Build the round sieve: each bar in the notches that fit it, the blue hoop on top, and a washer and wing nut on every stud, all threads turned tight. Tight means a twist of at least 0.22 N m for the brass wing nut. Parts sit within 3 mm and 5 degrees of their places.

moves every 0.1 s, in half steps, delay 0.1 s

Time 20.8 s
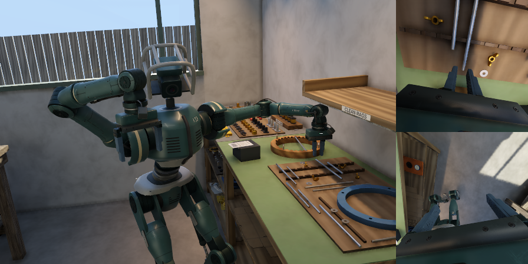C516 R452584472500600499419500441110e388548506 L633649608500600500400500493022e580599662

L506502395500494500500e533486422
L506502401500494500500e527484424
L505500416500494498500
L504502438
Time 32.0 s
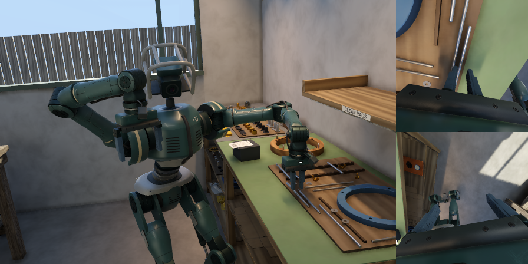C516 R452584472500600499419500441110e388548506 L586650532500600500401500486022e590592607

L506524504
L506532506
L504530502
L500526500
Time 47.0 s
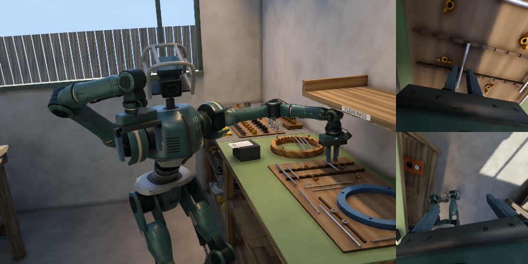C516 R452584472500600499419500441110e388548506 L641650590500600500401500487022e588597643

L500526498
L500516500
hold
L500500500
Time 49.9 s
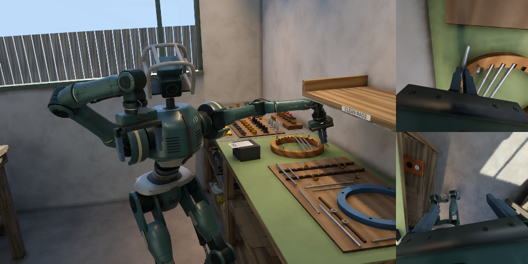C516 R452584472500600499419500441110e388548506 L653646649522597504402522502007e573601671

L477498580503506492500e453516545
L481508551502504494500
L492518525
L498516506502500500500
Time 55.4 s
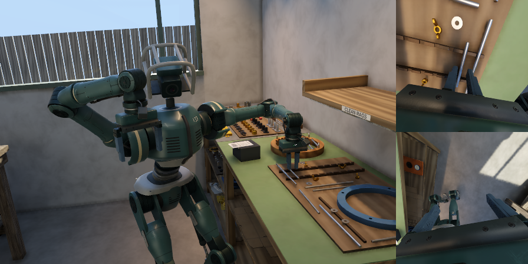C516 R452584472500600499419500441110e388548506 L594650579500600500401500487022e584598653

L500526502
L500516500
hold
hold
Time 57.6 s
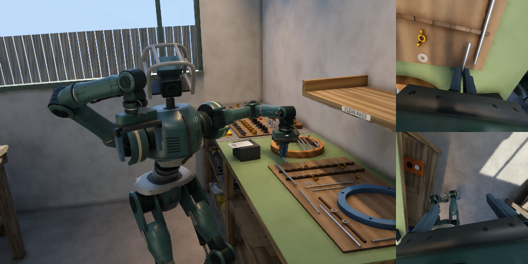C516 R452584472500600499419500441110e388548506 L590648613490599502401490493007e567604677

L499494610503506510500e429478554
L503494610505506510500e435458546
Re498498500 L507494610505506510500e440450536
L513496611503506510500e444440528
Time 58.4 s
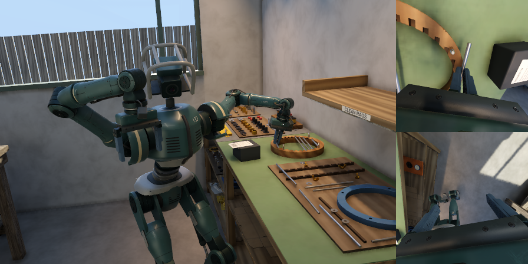C516 R452584472500600499419500441110e388548506 L594646658475597506403475500007e543589692

L527510550
L514520525
L504516508
hold
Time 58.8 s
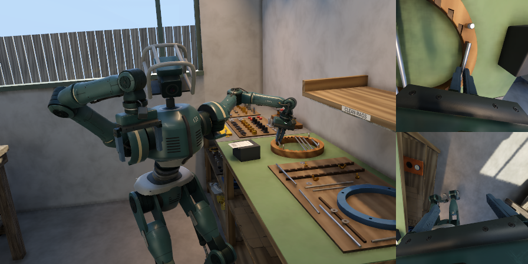C516 R452584472500600499419500441110e388548506 L598648667473596508404472502007e545587691

hold
L500500500
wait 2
L500508502500502502500
L502516502498502504500
L502516500496500502500
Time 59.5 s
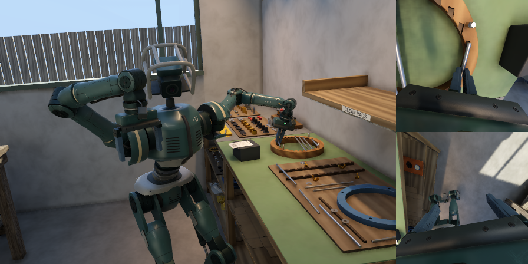C516 R452584472500600499419500441110e388548506 L598649668473596508404472503007e545587691

L500512498492500500500
L498508498492500500500
L500506498492500500500
L500504500494500500500
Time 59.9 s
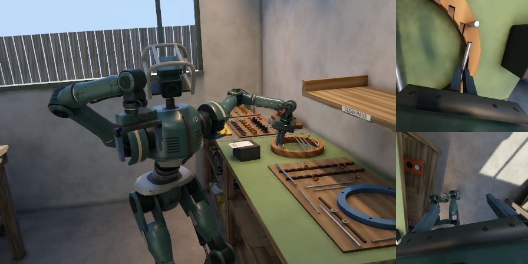C516 R452584472500600499419500441110e388548506 L599652668471596504404471504007e545588691

L500502500
hold
hold
hold
L500502500500500500510
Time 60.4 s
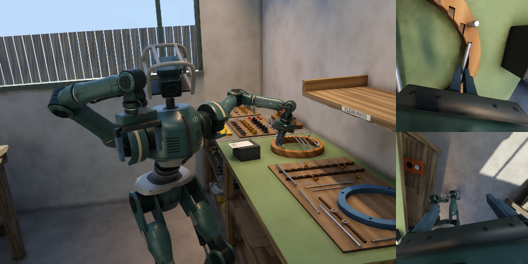C516 R452584472500600499419500441110e388548506 L599652667471596501404471505007e545588691

L500502500500500500505
hold
hold
hold
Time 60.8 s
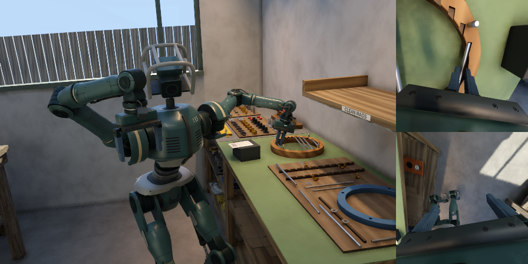C516 R452584472500600499419500441110e388548506 L599652667471596501404471505012e545588691

hold
L500484500
L498470496
L489472477
L479486451500498498500e496502502
L469496426500496496500e498508502
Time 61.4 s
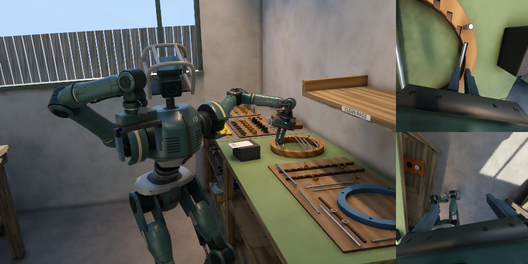C516 R452584472500600499419500441110e388548506 L598648666471596501404471505012e544587691

L462498406500496494510
L459500394500496494500
L461500392500496494500
L465502390500496494500
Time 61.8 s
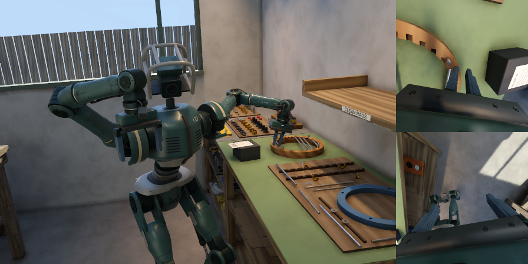C516 R452584472500600499419500441110e388548506 L591647648475597501403475502022e545588691

L469502390500496494500e551516475
L471502388500496494500
L475502387500496494500
L479502385500496496500
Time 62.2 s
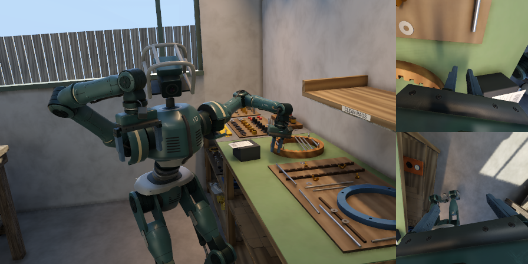C516 R452584472500600499419500441110e388547506 L585648625480598501402480500022e555590686

L483502385498496496500
L485502385498496494500
L489502384500496494500
L493502386500496494500
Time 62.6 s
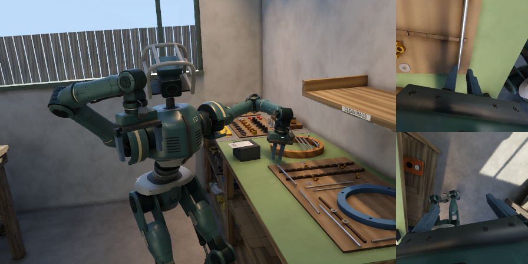C516 R452584472500600499419500441110e388547506 L581648601484599501401484497022e571595673

L497502386500496494500
L501502386500496494500
L505502385500496494500
L509502383498496492500e533522382
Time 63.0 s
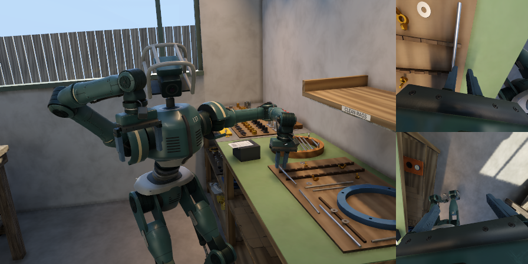C516 R452584472500600499419500441110e388547506 L581648577488599501401488494022e585603651

L511502385498496492500e523512382
L515502387500496494500
L519504387500496494500
L523504386500496492500
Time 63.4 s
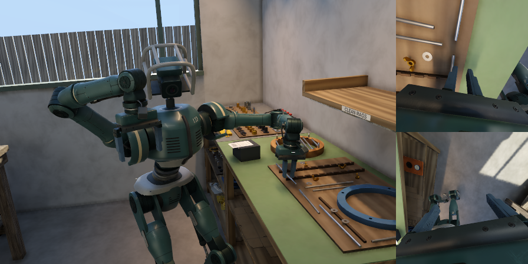C516 R452584472500600499419500441110e388548507 L584649553493600501401493491022e591607627

L527502388498498492500
L530502396498498492500
L528502410500498494500
L522502431500498496500
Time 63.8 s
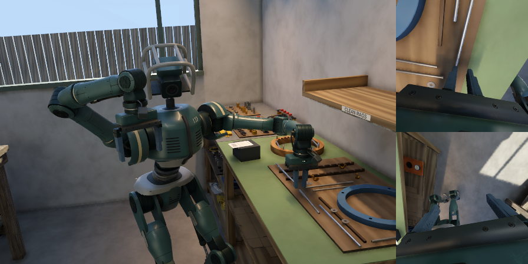C516 R452584472500600499419500441110e388548507 L589649531497600500401497489022e589608604

L515502453498498496500
L511500477
hold
hold
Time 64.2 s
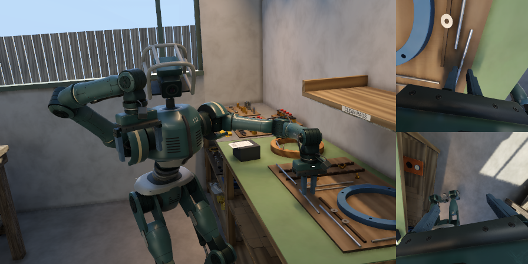C516 R452584472500600499419500441110e388548507 L593649520500600500401500487022e586607593

hold
hold
hold
L502516502500504500500
L504528502502508500500
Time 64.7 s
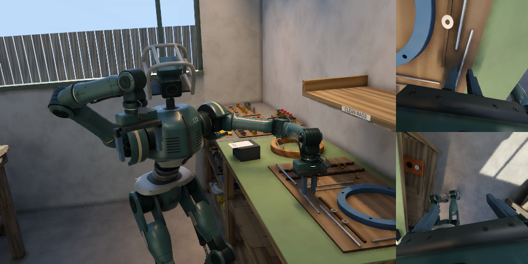C516 R452584472500600499419500441110e388548506 L593649520500600500401500488022e586607594

L502534502
L500530500
L500528500
L502522500
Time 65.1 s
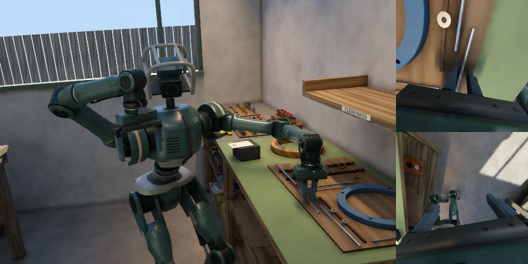C516 R452584472500600499419500441110e388548506 L593655520500600501400500491022e586609594

L500514500
hold
L500506500500502500478
hold
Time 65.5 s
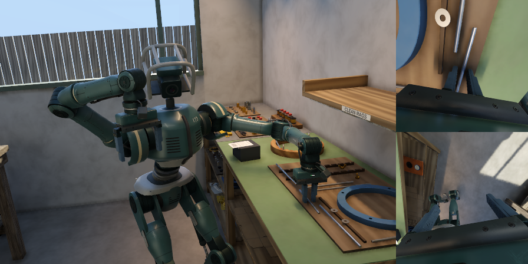C516 R452584472500600499419500441110e388548506 L594658520500600500400500491022e586610594

hold
hold
hold
hold
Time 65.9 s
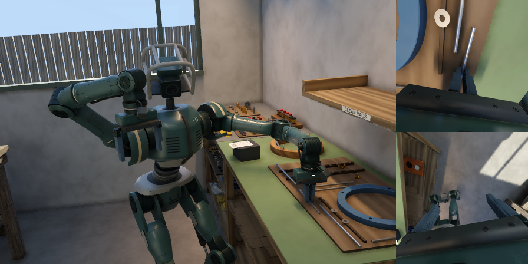C516 R452584472500600499419500441110e388548506 L594658520500600500400500492007e586610594

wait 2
L500484502
L499466508
L498454528
L495460554
L495472582500502500500
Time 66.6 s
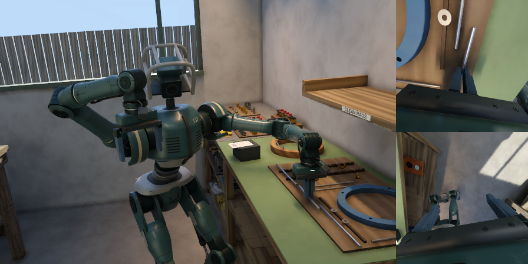C516 R452584472500600499419500441110e388548506 L593653523500600500400500492007e587608596

L494484601
L495490611502502502500
L495492609502504502500
L497490610
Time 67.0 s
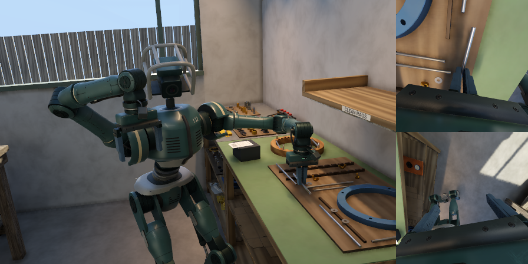C516 R452584472500600499419500441110e388548506 L592648542501600500400501493007e591607615

L497490610502502502500
L501490612502502502500
L503490612502504500500
L505490612502504500500
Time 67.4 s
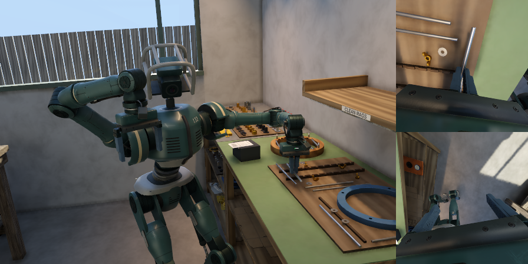C516 R452584472500600499419500441110e388548506 L591646564500600501400500495007e589605637

L505492610
L509490612502502500500
L509490610504504500500
L513490609
